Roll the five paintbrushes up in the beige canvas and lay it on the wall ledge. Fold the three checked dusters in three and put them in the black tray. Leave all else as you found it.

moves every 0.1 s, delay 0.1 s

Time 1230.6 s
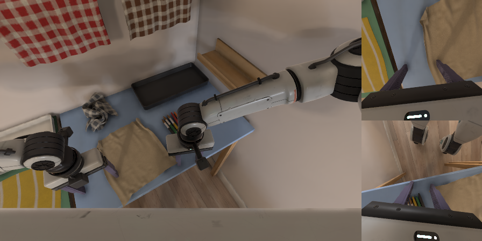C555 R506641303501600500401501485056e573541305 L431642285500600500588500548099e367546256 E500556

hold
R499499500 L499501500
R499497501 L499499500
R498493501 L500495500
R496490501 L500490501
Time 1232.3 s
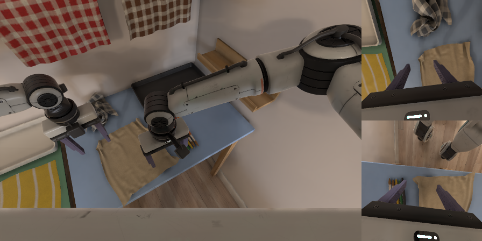C556 R488634304501600500411501454104e558538306 L423631316499600499584501555080e371543265 E500556

R485502495 L525502524501496500500e519504528
R485502495501500500504 L529503522501496500500e522504529
R485502494 L532504523501495500500e524506528
R484502494500500500504 L532504522500495500496
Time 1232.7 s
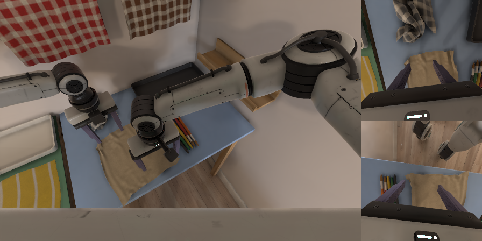C556 R481634301501600500412501452112e551540306 L435632327499600500580501560076e379545277 E500556

R484502494 L532504522501496499500
R485502495500500501504 L531504522501496499500
R486503495 L528505520501496500500
R488504495 L524505517501497500500
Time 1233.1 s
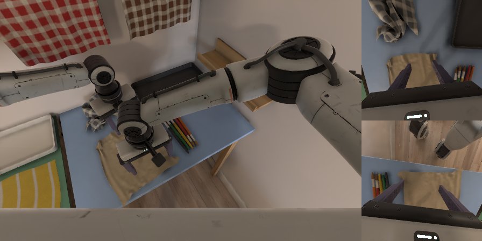C556 R474635299500600500412500452120e545542304 L449634336500600499576501566072e391548289 E500556

R492505497 L517507512501498500500
R495506498 L510508507501498499497
R498507499500500500500 L504509504501499499497
R499507500 L501510501
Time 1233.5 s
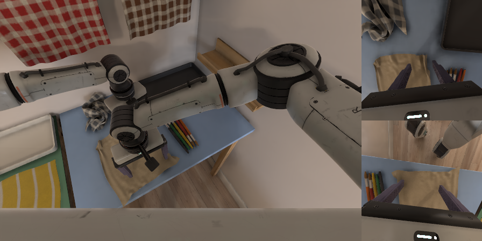C556 R471638298500600500412500452120e541544303 L456637341500600500573500568072e399551293 E500556

R500506501 L500509500500500500497
R500506500 L500507500
R500504500 L500505500
R500503500e499497500 L500504500
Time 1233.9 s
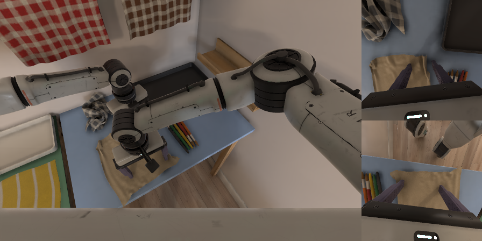C556 R471640298500600500412500452120e540546303 L456640341500600500573499568069e400553293 E500556

Re498497500
R500500500
hold
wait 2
R500502500
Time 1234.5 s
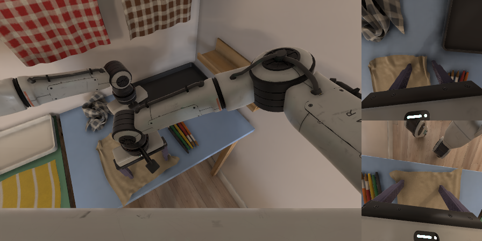C556 R471641298500600500412500452120e540545303 L456641341500600500573499568069e401553293 E500556

R500505500
R500505500
R501505500
hold
R501504500
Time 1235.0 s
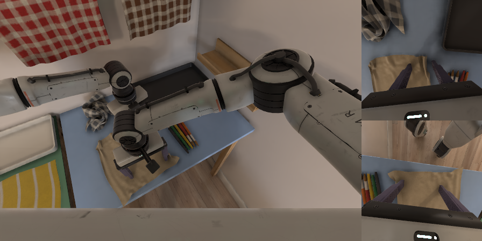C555 R470642298500600500412500452119e540546303 L456641341500600500573499568069e400553294 E500556

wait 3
R501503500
L500500500501501500500
hold
L500500501
L503500503
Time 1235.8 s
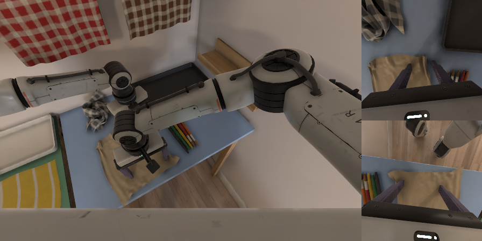C555 R471641298500600500412500452119e540546303 L456641341500600501574499567069e400553293 E500556

L505500504500500499497
L505500505
R500504500 L506500505
L506500506
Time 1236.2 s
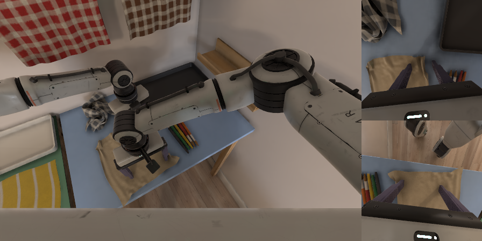C555 R471641298500600500412500452119e540546303 L457641342501600501574498567069e402554294 E500556

L505500506500500500496
R501503500 L505500505
L506500506
L506500506
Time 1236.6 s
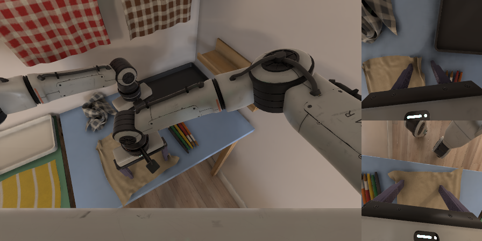C555 R471642298500600500412500452119e540546303 L460641345501600501574498567062e405554296 E500556

L505500505500500500496
L505500505
L505500506
L506500506
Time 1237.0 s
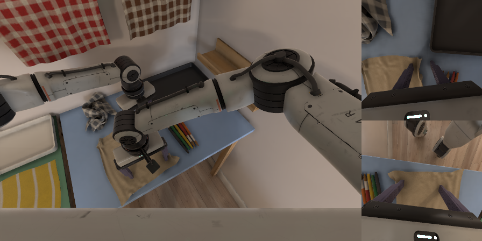C555 R471641298500600500412500452119e540546303 L462641347501600501574498567058e408554297 E500556

L506500505500500500496
L505500505
L505501506
L505501506
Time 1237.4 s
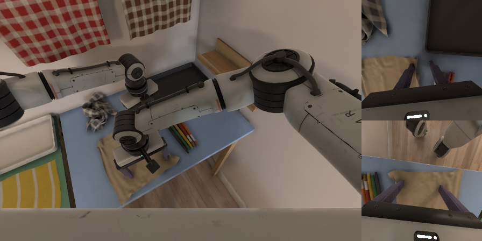C555 R471641298500600500412500452119e540546303 L465641349501600501574499567054e411555298 E500556

R501504500 L506500505501500500496
L506500505e507496504
L505500506
R501503500 L505500506
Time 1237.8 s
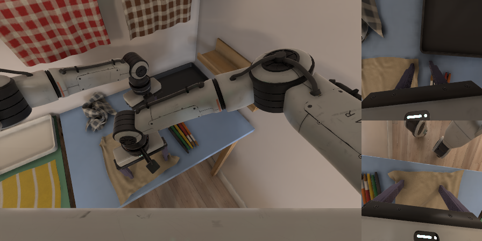C555 R471642298500600500412500452119e540546303 L467641352501600502574498567050e415554300 E500556

L505500505500500500496
L505500505
L506500506
L506501506
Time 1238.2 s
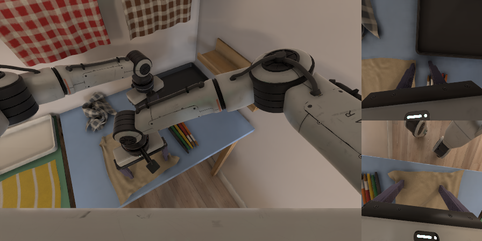C555 R471642298500600500412500452119e540546303 L470641354501600501574498567046e418554301 E500556

R501504500 L505501505
hold
L501500501500500500497
L500500501500500500497
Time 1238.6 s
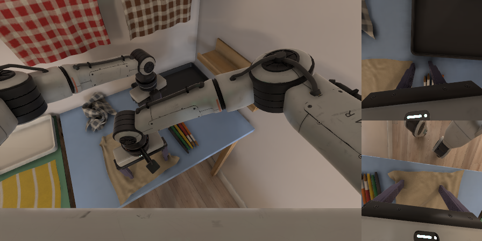C555 R471642298500600500412500452119e540546303 L472641356501600501574498567046e421554302 E500556

L500500500500500500497
L500500500500500500497
R501503500
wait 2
L499499500
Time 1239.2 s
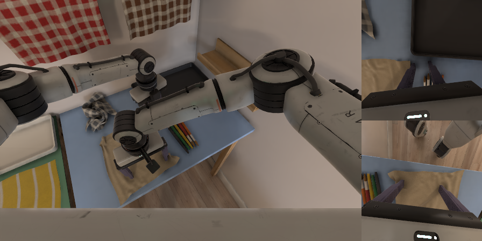C555 R471642298500600500412500452119e540546303 L472641356501600501574498567043e422554302 E500556

R501504500 L499496499
L498493498
L496490497
L493489494500501500500
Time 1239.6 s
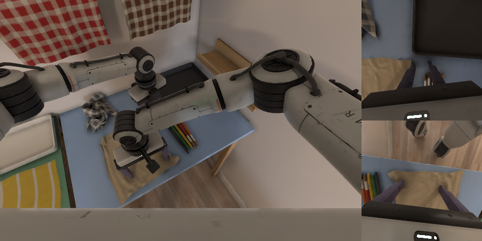C555 R471642298500600500412500452119e540546303 L471639355501600502574498567043e420553302 E500556

L489490491500503500503
L482492487499507500500
L477494483499510501500
L472497480499512501500
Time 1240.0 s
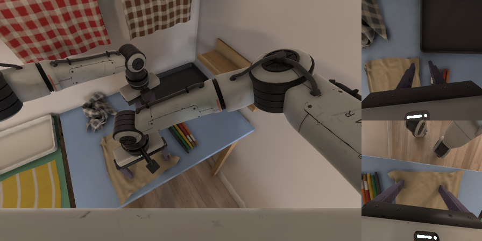C555 R470642298500600500412500452119e540546303 L465634350501600501579499562046e412551300 E500556

L469499478499514501500
R501503500 L468500477499514500500
L468500477499514500503
L468500477499514501500e471491481
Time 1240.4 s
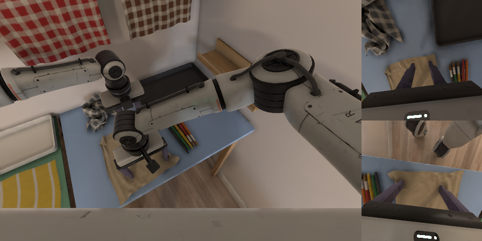C555 R471642298500600500412500452119e540546303 L451634341500600501590499544049e398549293 E500556

R501504500 L468499477498514501500
L469499478498513501500
L471501479499511501500
L474503480499507501500
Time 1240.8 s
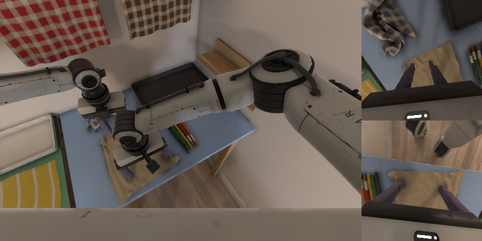C555 R471642298500600500412500452119e540546303 L437633331499600500597501525049e385546284 E500556

L477504483499504500500
L481506486
L485507488
L490508492
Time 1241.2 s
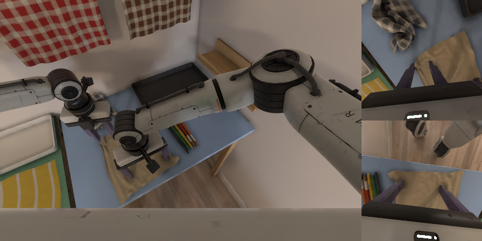C555 R471642298500600500412500452119e540546303 L428635323499600500598501519049e377545275 E500556

L494508496
L498508498
L499508500
L500506501
